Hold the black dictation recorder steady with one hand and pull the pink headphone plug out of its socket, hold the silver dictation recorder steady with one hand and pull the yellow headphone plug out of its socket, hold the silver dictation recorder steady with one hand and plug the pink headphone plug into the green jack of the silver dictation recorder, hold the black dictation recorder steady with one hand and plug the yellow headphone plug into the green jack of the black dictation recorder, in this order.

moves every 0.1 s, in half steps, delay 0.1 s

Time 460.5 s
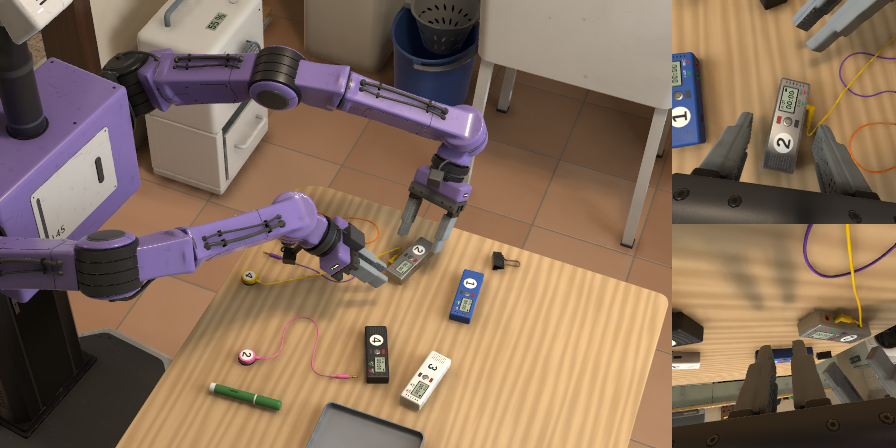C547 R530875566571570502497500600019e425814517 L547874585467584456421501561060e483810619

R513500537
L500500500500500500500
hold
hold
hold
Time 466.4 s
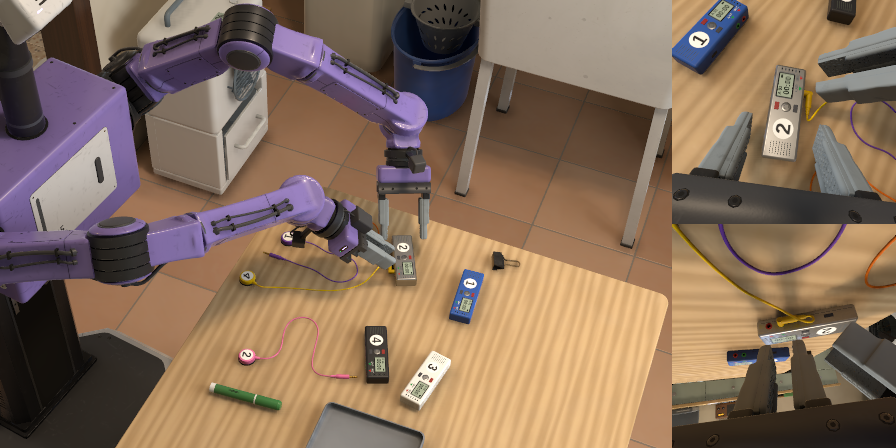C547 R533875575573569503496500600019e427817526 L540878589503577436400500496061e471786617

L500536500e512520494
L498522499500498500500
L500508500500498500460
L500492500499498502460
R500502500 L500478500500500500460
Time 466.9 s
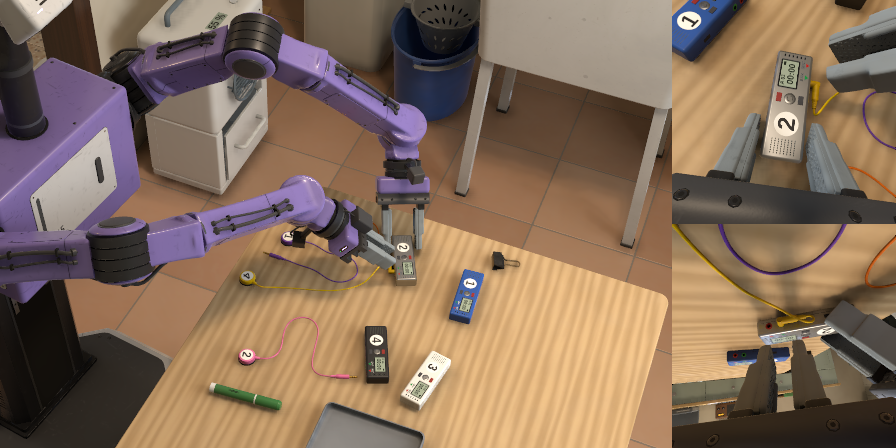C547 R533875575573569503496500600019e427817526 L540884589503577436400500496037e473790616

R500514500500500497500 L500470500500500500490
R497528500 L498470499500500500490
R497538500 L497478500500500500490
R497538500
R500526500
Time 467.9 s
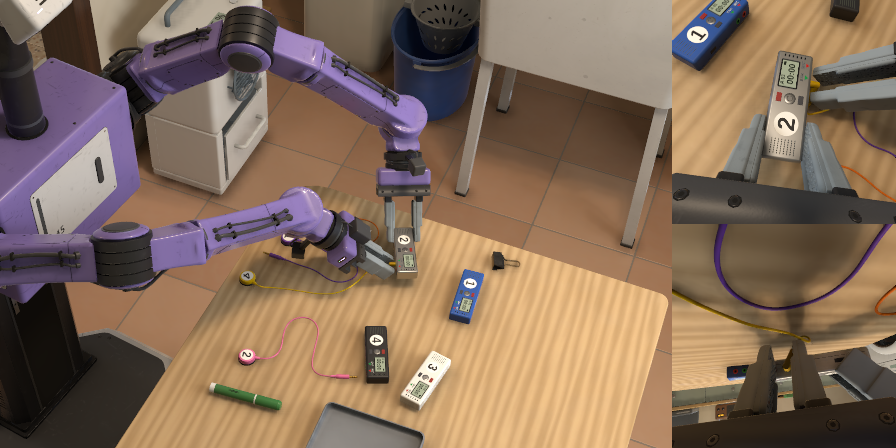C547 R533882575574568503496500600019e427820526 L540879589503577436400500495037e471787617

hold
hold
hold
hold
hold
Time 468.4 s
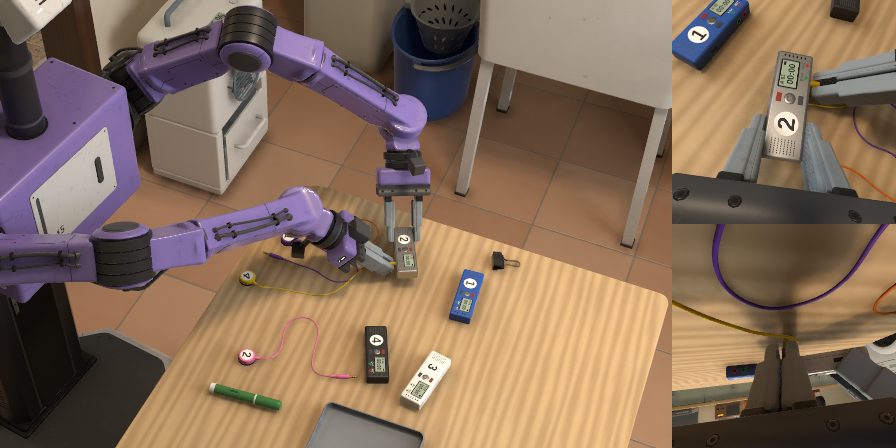C547 R533882575574568503496500600006e427820526 L540879589503577436400500495037e471787617

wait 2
R498500499 L501498498
R497500498 L503498500500500500500
R492500497 L504498498500498500500
R490502497 L504500501
R486502499
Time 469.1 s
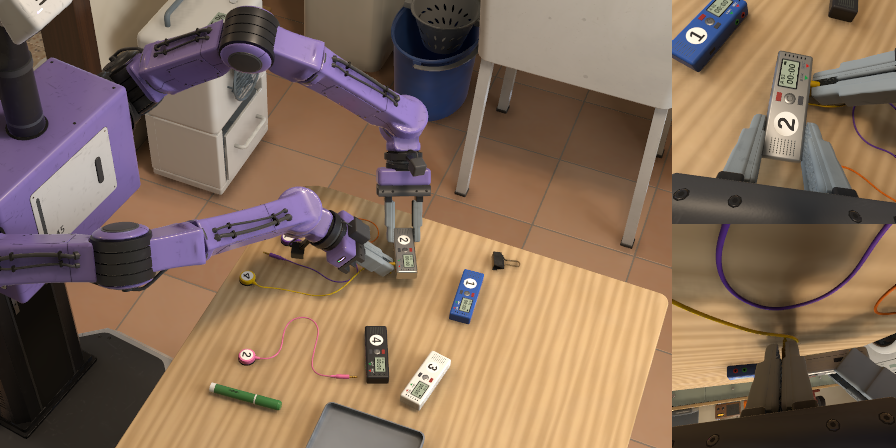C547 R533882575574567503496500600006e427820526 L540879589502577436400500496037e471787617

R483502500
R476500499 L503498502500496497500
R470500498502504501500 L503498502501498498500
R474498495507512500500
R483498493513522499500 L499500502500500500500
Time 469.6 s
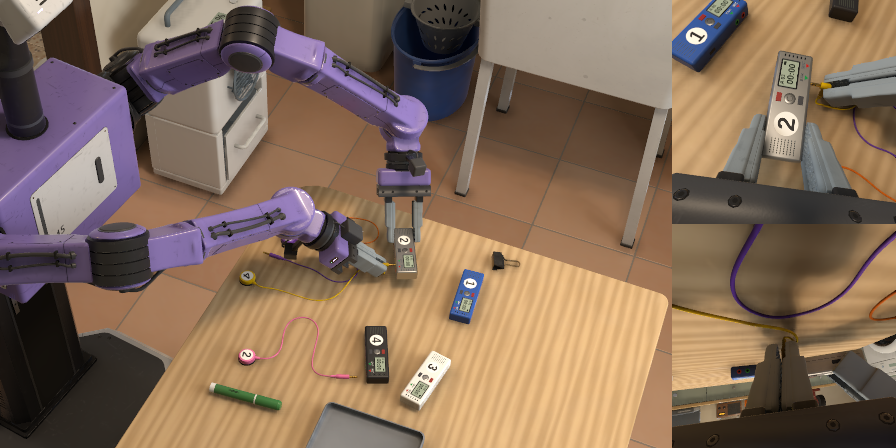C547 R529882574574567502497500600006e427818524 L540879589503577436400500496037e471787617

R493498492518530496500 L500510500
R497498490521536495500 L500520500
R498496489522540494500 L500528500
R498496486522542494500 L500528500e508516493
R497496488522542494500 L500520500
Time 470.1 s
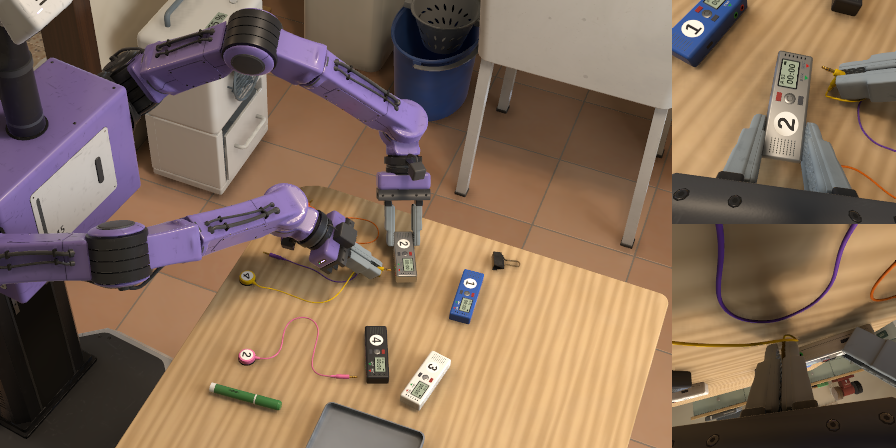C547 R527882572575565494520486597006e426816524 L540883589502577436400500496037e473789617

R498496486524542495500
R497496488524540495500
R497496488524540495500
R497498488522540494500
R495498486522542494500
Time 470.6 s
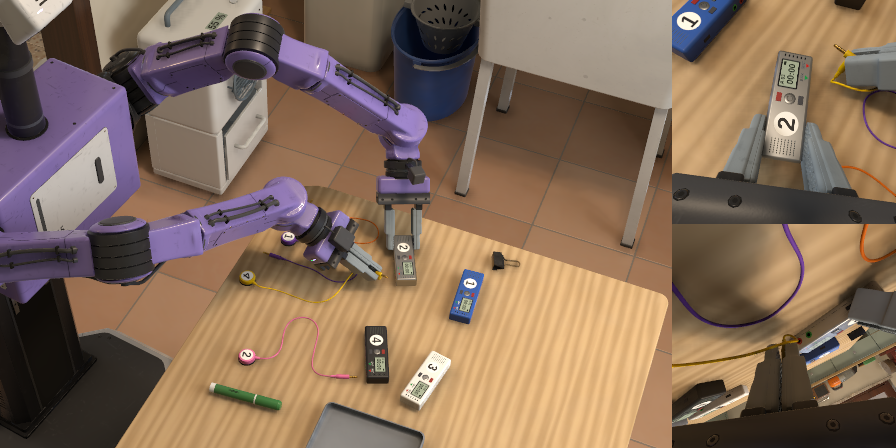C547 R527881570574565482546469583006e427817526 L540884589502577436400500496037e473790616

R495498486522542494500
R494498488524542495500e503518510
R495496486524540495500e505526504
R494498488522540494500e503532502
R495498486522540494500e504532505
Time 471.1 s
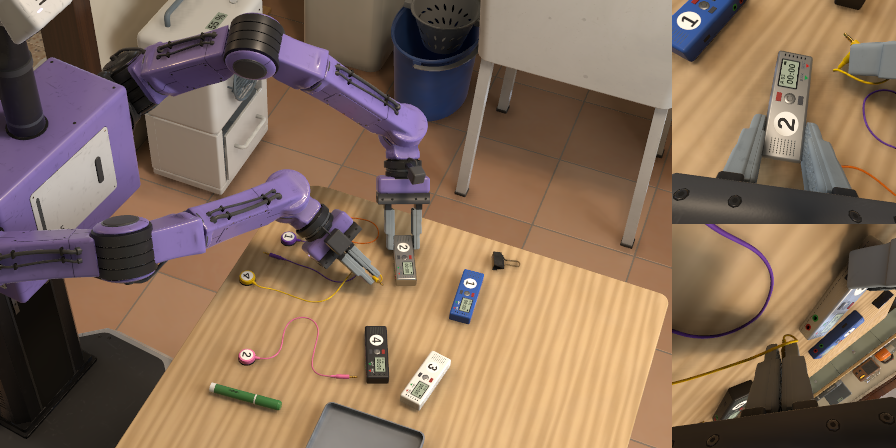C547 R526880567570566472567455559006e427820529 L540884589502577436400500496037e473790616

R495500489522542494500e502534511
R495500489522540494500e503538510
R495502486521536495500e503544502
R491508478515526496500e499542487 Le499500502
R491516471510518497500
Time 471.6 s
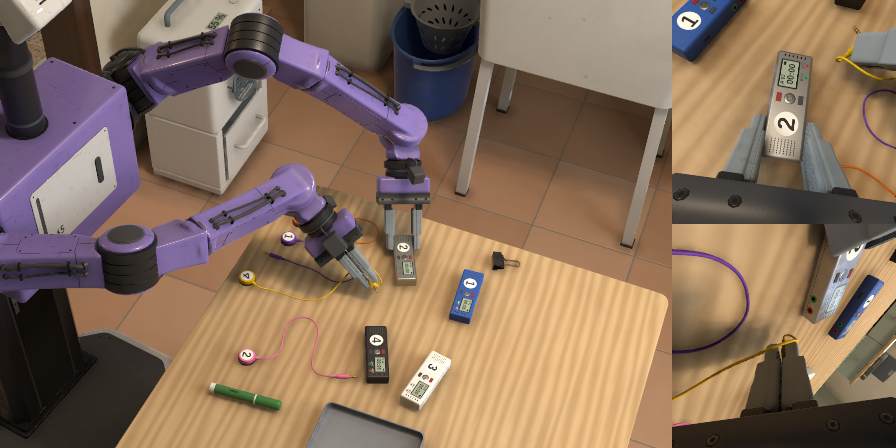C547 R525880565563568463577445531006e428827530 L540884589502577436400500496037e473790616

R492516477
hold
hold
hold
hold
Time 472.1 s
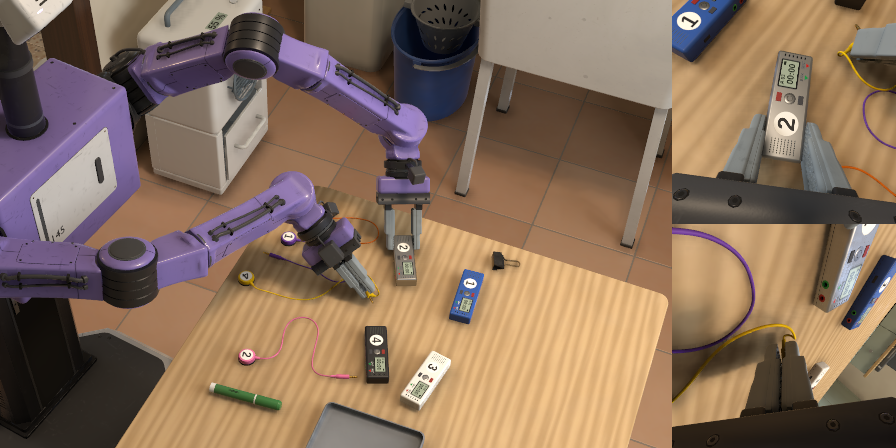C547 R524883561562569462578443525006e428831527 L540884589502577436400500496037e473790617

hold
hold
hold
hold
hold
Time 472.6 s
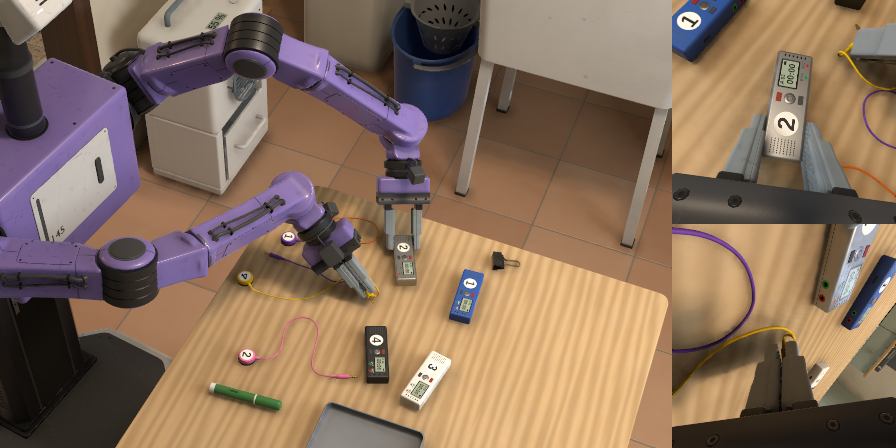C547 R524883561562569462578443525006e428831527 L540884589502577436400500496037e473790617

hold
R500500500500500500510
hold
hold
hold
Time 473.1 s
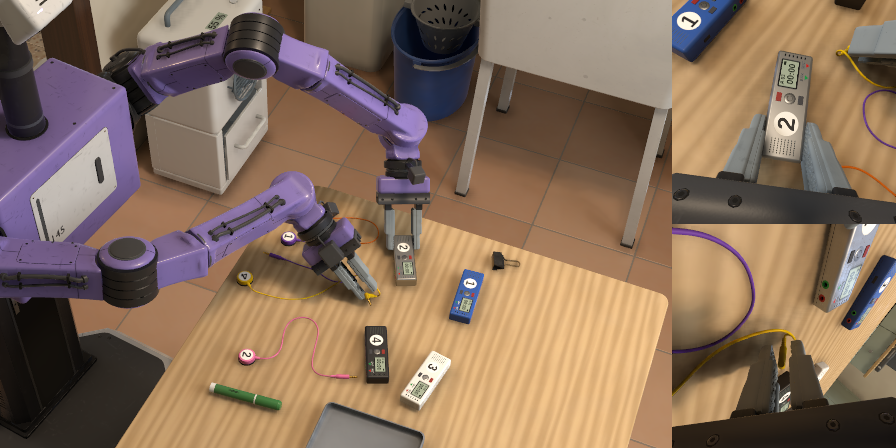C547 R524883561562569462578443525016e428831527 L540884589502577436400500496037e473790617

R498490499
R498470499
R497454488496492502500
R494450468488476503500
R489460445478458506500
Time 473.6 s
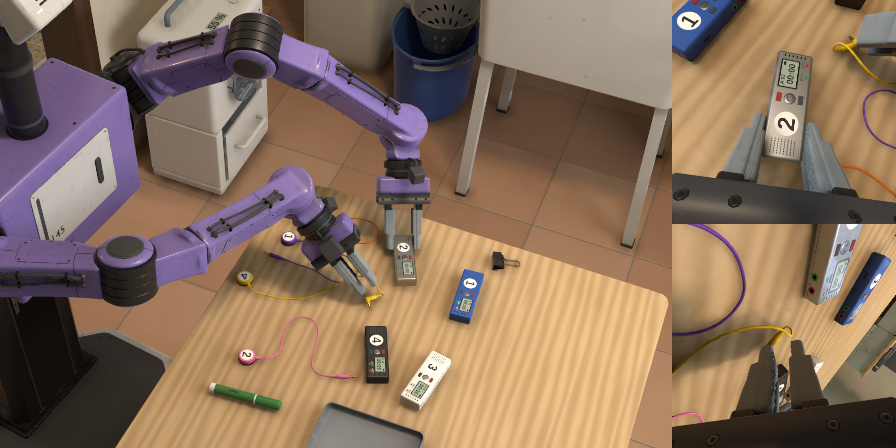C547 R523878560562568462578444527016e428829526 L540884589502577436400500496037e473790617

R484476427468444509500 L498500499
R481490414465436511503
R481498411463432513500e456486378
R479500410463432513500e450488386
R478502412462432514500e442492393
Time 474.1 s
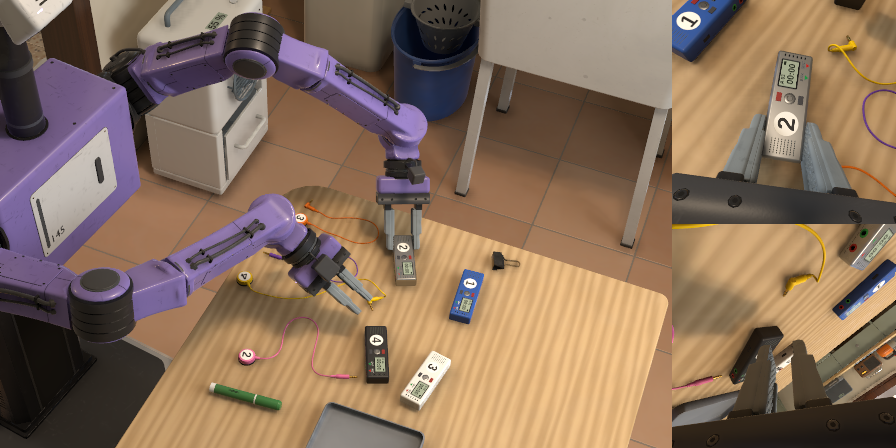C547 R520874545571566475561459568019e422822504 L540884589503577436400500496037e473790617

R478502412462432512500
R477502413462432512500
R477502416465434511500
R478500422466438512500
R480502433472448511500
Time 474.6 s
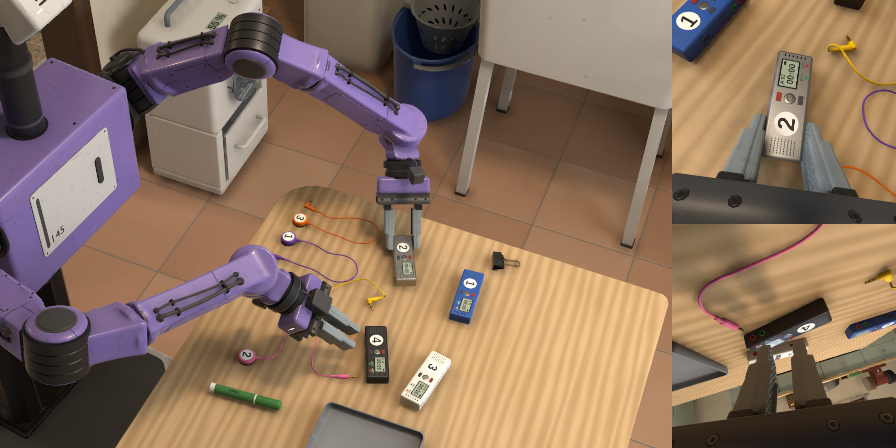C547 R515874527573568493522486597019e410820484 L540884589502577436400500496037e473790617

R485502449480460507500
R490502466486474505500
hold
hold
hold
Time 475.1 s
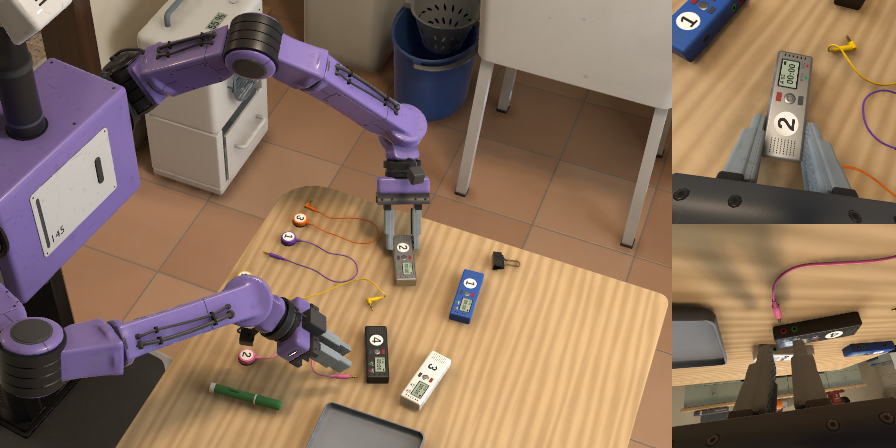C547 R513874518571571501499499600019e403818477 L540884589502577436400500496037e473790617

hold
L500500500500500500510
hold
hold
hold
R500506500500500500497
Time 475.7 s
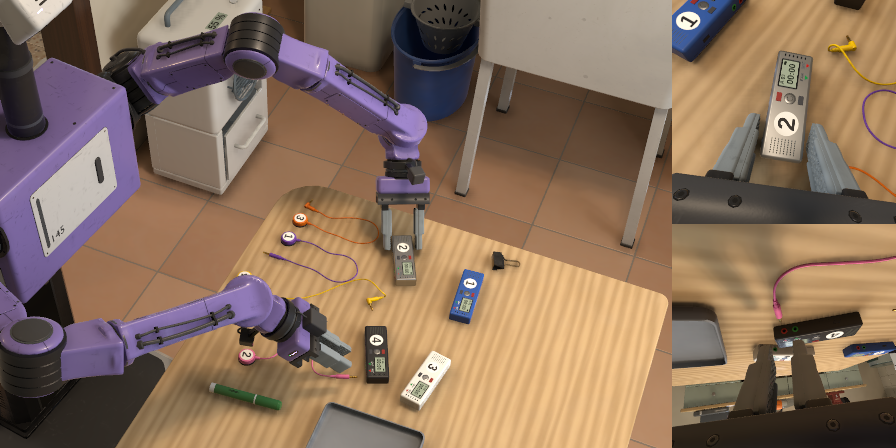C547 R513874518571571501499499600019e403818477 L540885589502577436400500496047e473790617

R500518500498502499497
R500532500498504499500e508518503 L501500496
R500542500497506500500e509524504 L499500484
R500544500 L499500474
R500538500 L500498470
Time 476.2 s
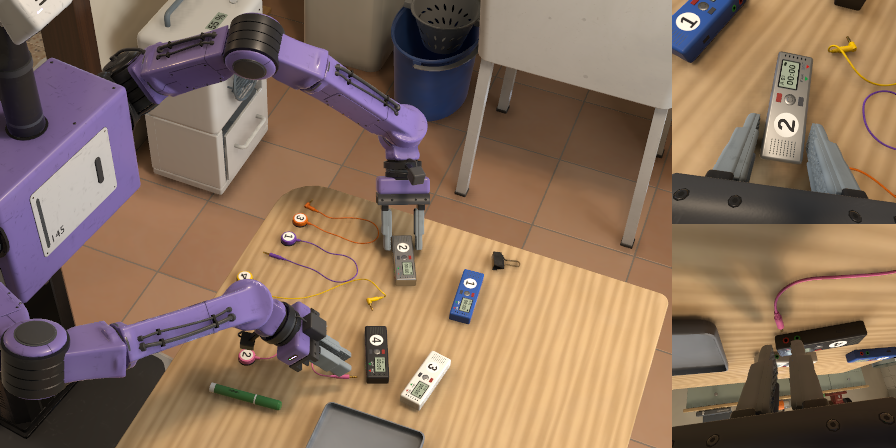C547 R513879518571571499501500600016e403820477 L540885588502577436400500496047e473790616

R500530500 L502498474
hold
L500500493
hold
R499500502500500500484 L498500499500500500460
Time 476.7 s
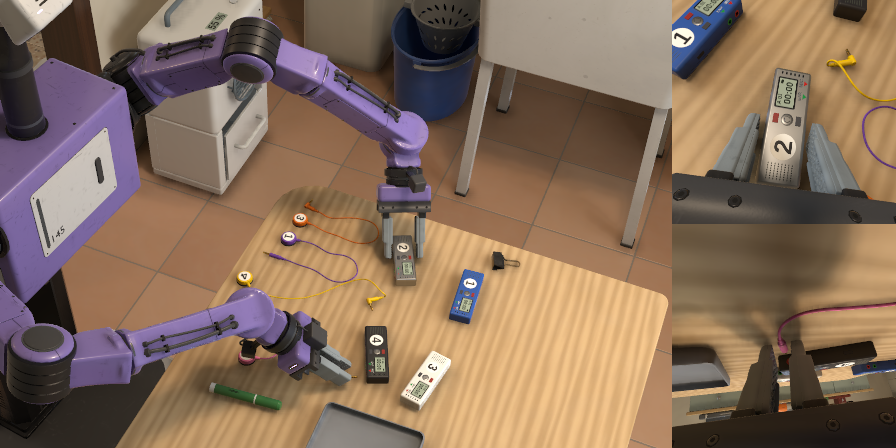C547 R513884518571571498502501600016e405823478 L540884584502577436400500496047e473791614

L500500500500500500460
L500500500500500500462
hold
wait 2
R500480500
R502460504
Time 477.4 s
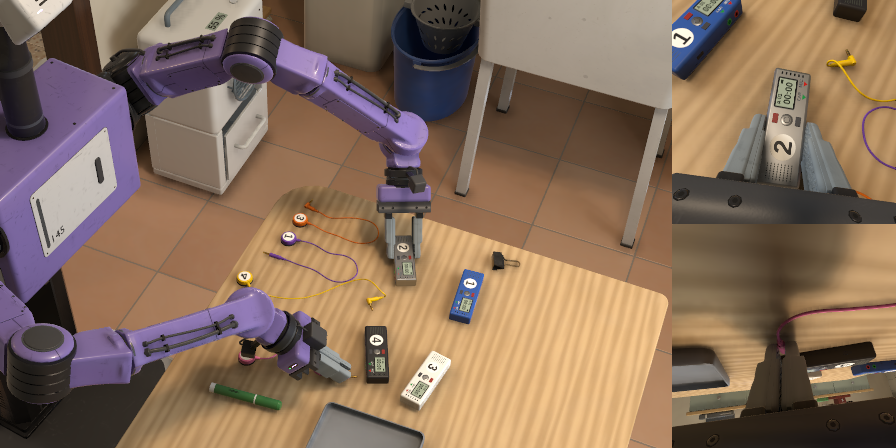C547 R513884518571571498502501600006e405823478 L540884584502577436400500496037e473791614

R506448529
R514450562
R521466597502498501500
R527480619e554494565
R529494630501496498500e558508573
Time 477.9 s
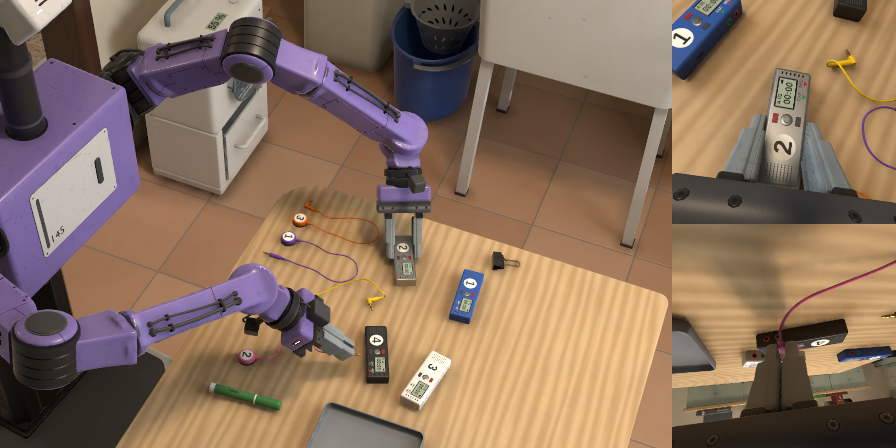C547 R515876526570571498502500600006e408818482 L540884583502577436400500496037e473791614

R529498633501496498500
R529500633501496498500
R529498633501496498500
R529500630501496498500
R529504623
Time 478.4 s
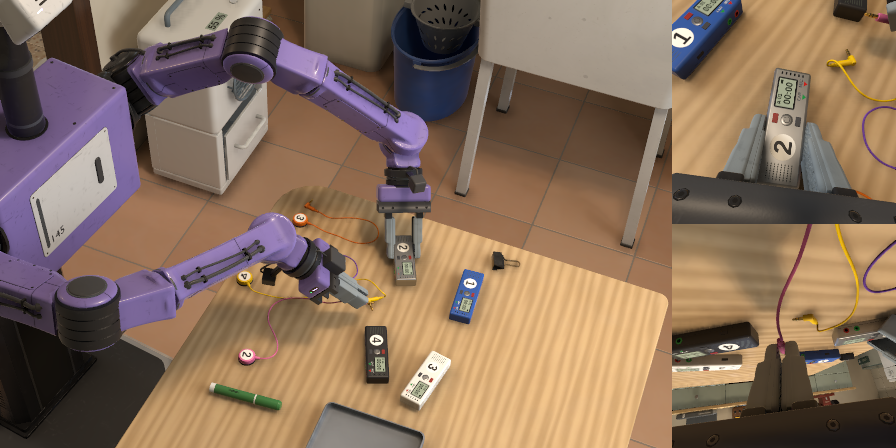C547 R521875553570571501499500600006e420819500 L540884584502577436400500496037e473791614

R527516602500496500500
R526530576
R525538543
R522540521
R515528506
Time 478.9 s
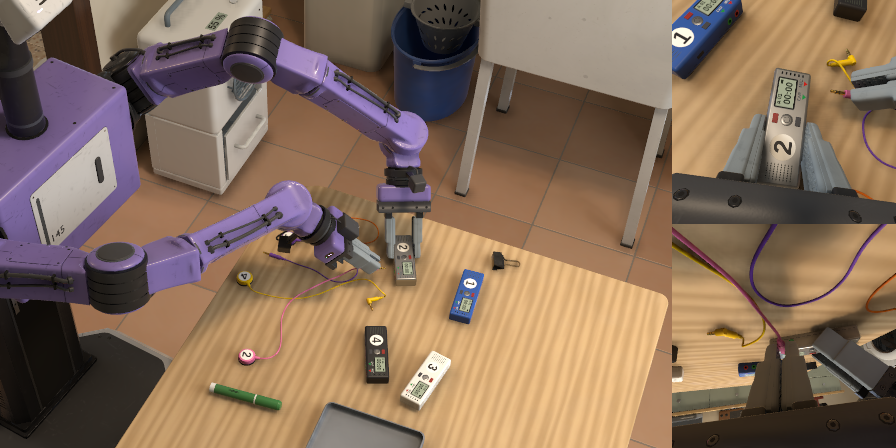C547 R527879574570571502497500600006e426823518 L540884584502577436400500496037e473791614

R506516502
hold
hold
hold
R491484498
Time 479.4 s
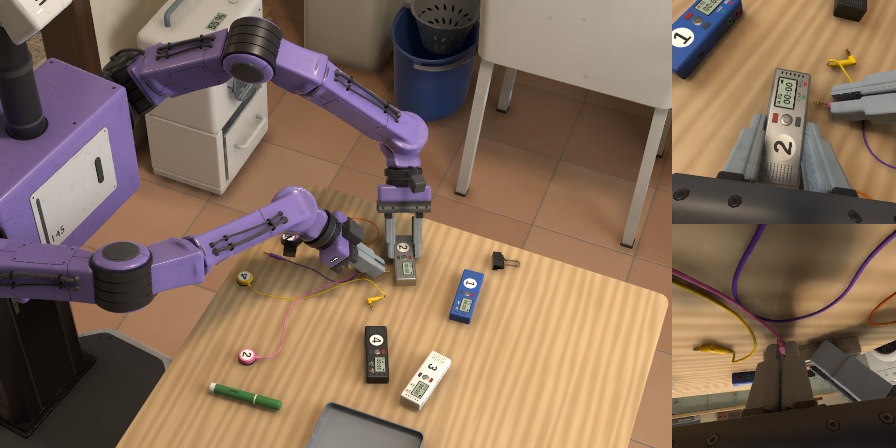C547 R529883575570571502497500600006e427826521 L540884584502577436400500496037e473791614

R484468498
R480456497e493474475
R480460497
R486472499 L498494499500494500500
R493486500 L498490499500488500500
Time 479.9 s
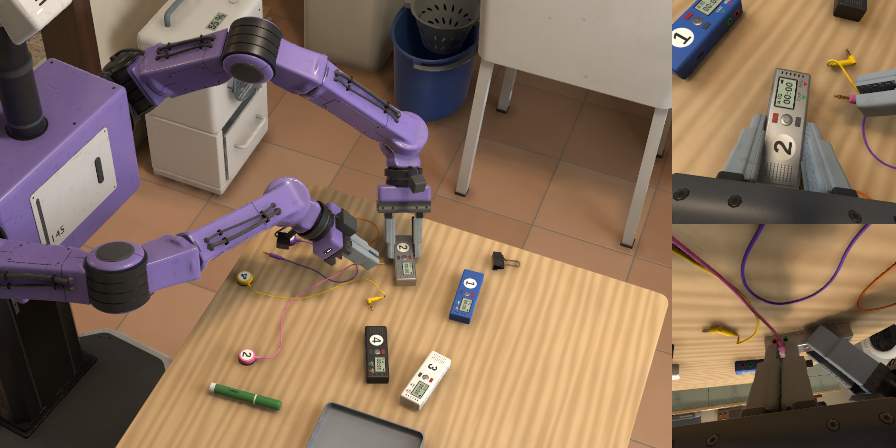C547 R526876574571571502497500600006e426822517 L540884584502577436400500496037e473791614

L498494499500484500500
L499500502500484500500
L499504502
L499502502500494500500
hold
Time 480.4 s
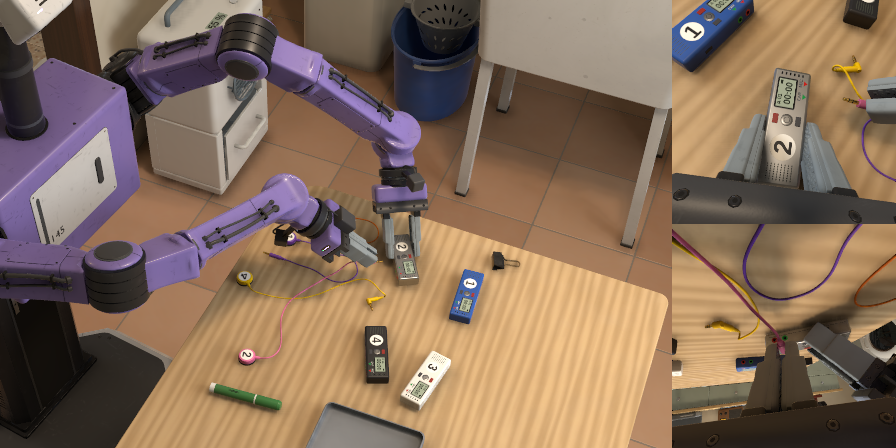C547 R525875574570571502497500600006e426821517 L540884584508577436401500487037e471788614

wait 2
L500500500
hold
R502500497501494498500
R506502495501488498500
R514516495500484500500
R521530495500484500500
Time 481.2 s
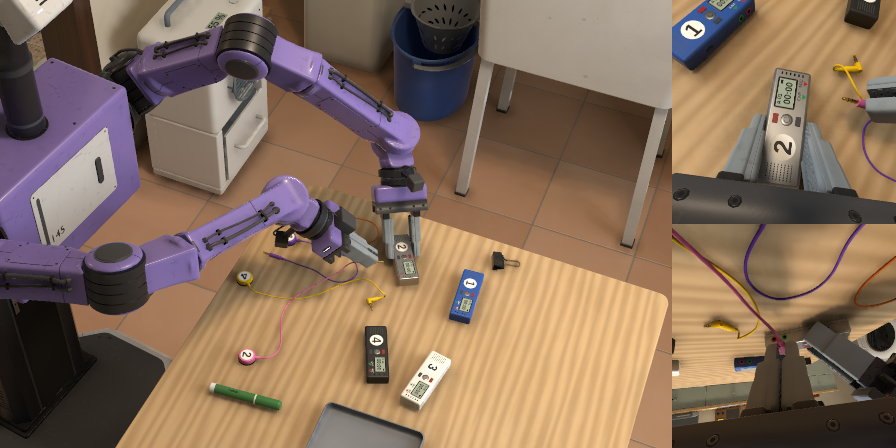C547 R525876574571571504494499600006e426822516 L540884584509577436401500486037e471788613

R521538498502488501500
R520536500500492500500
R512524501
R504512501
hold
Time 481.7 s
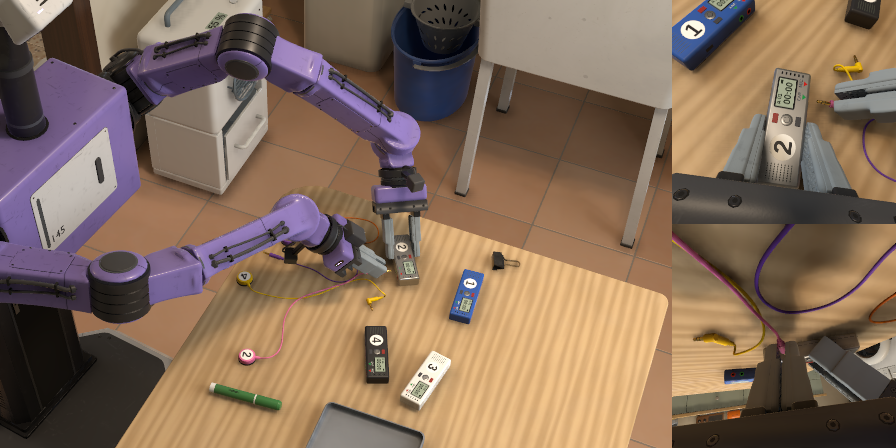C547 R529882574570571510486499599006e426827517 L540884584509577436401500486037e471788613

hold
R500500500
R504502501
R512502501499502502500
R513502502
R514500501
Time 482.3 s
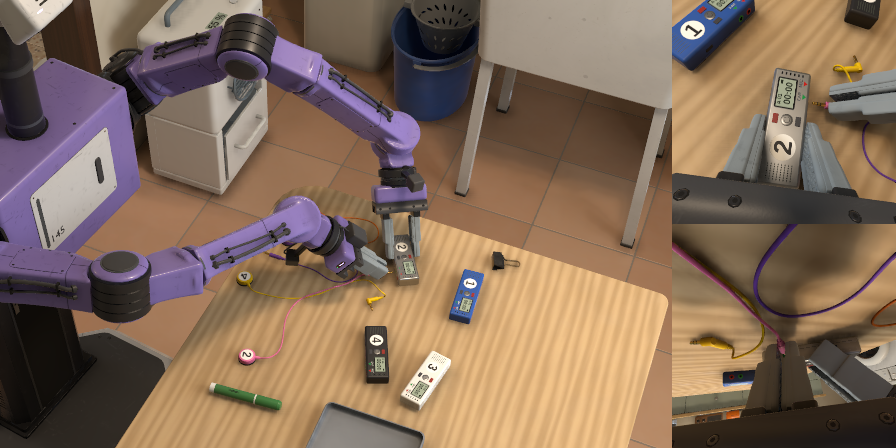C547 R530883574570571510486500599006e427828518 L540884584509577436401500486037e471788613

R513500502
R513500502
hold
hold
hold
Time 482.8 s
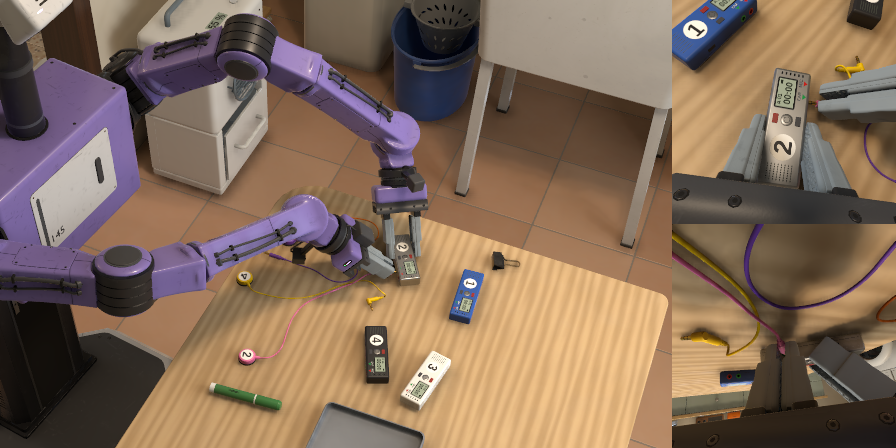C547 R533883574569572509487500599006e427829521 L540884584510577437401500485037e471788613

R503500500
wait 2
R506500499501498498500
R510500500502498497500 L494498498
R512500501 L492498497499504502500
R512500501501498496500 L491498498499506502500
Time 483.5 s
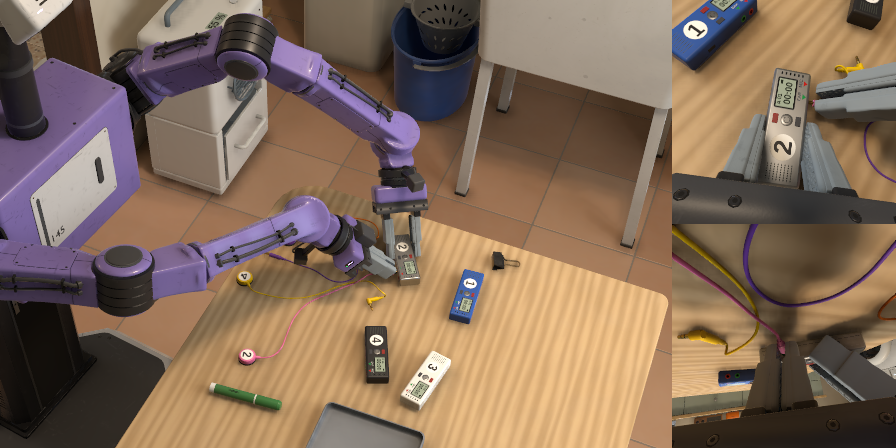C547 R534883574569571510486499599006e427829522 L540884584510577437401500485037e471788613

R512498501 L488498496
R512498501 L485498497498508503500
R513500499
R514500501
L488500496499508504500
